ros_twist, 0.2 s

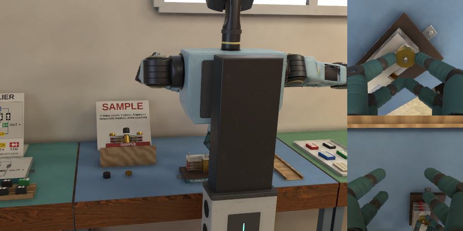R 344 -241 158, 0 9 -100, -100 -1 0, 50, tips 18 -33 131, 19 33 131, -19 33 131, -19 -33 131. L 276 -43 96, -7 6 -100, -70 -72 0, 20, tips 19 19 130, 19 -18 131, -19 -5 126, -19 5 126. Base. Camera -1187 434 666, 95 -19 -26, -19 -98 2

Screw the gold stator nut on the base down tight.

right_twist: {linear: {x: 0.000, y: 0.000, z: 0.000}, angular: {x: 0.00, y: 0.00, z: 0.00}}
right_gripper: {position: 0.050}
right_thumb: {thumb_x: 0.000, thumb_y: 0.000, thumb_z: 0.000}
right_index: {index_x: 0.000, index_y: 0.000, index_z: 0.000}
right_middle: {middle_x: 0.000, middle_y: 0.000, middle_z: 0.000}
right_ring: {ring_x: 0.000, ring_y: 0.000, ring_z: 0.000}
left_twist: {linear: {x: 0.013, y: 0.011, z: -0.001}, angular: {x: -0.02, y: 0.01, z: -1.03}}
left_gripper: {position: 0.005}
left_thumb: {thumb_x: -0.002, thumb_y: -0.009, thumb_z: -0.002}
left_index: {index_x: 0.000, index_y: 0.005, index_z: -0.004}
left_middle: {middle_x: 0.000, middle_y: 0.000, middle_z: 0.000}
left_ring: {ring_x: 0.000, ring_y: 0.000, ring_z: 0.000}
cmd_vel: {linear: {x: 0.000, y: 0.000}, angular: {z: 0.00}}
